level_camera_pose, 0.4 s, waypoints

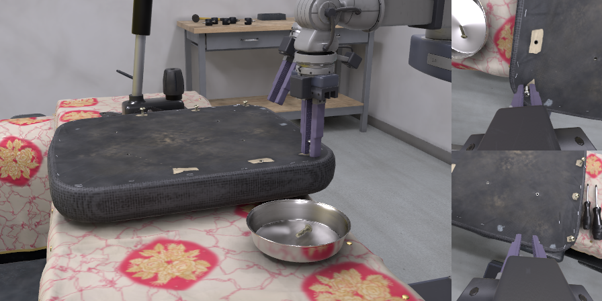R 114 266 1157, -42 88 -22, -47 0 88, 22. L 150 294 874, 0 100 0, -53 0 84, 12. Camera 378, 0 32 95, 100 1 0
R528567539458588478453500588022 L538574469500600500447500584012

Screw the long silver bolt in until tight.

R529566539458588478453500588022 L538574469500600500535500594010
